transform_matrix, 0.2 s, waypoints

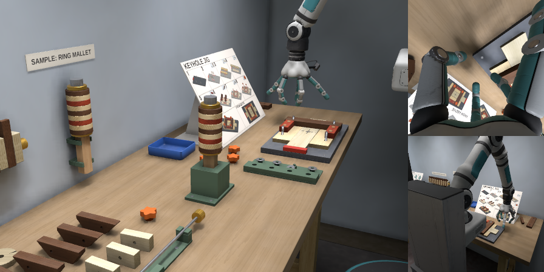R 502 -95 931, 0 1 -100, 2 100 1, 66, tips 0 -42 146, 112 -36 129, 24 33 146, -24 33 146, -110 -35 132. Base. Camera 128 1429 1309, 42 -85 -32, -90 -44 -1
matrix: -1.000 0.018 -0.004 0.502 0.018 1.000 0.011 -0.095 0.004 0.011 -1.000 0.931; gripper: 0.066; thumb: 0.000 -0.042 0.146; index: 0.112 -0.036 0.129; middle: 0.024 0.033 0.146; ring: -0.024 0.033 0.146; little: -0.110 -0.035 0.132
base: 0.000 0.000 0.000

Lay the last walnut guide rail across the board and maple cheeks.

matrix: -1.000 0.021 0.001 0.544 0.021 1.000 0.004 -0.141 0.000 0.004 -1.000 0.931; gripper: 0.067; index: 0.112 -0.037 0.129; ring: -0.024 0.034 0.146; little: -0.114 -0.037 0.128
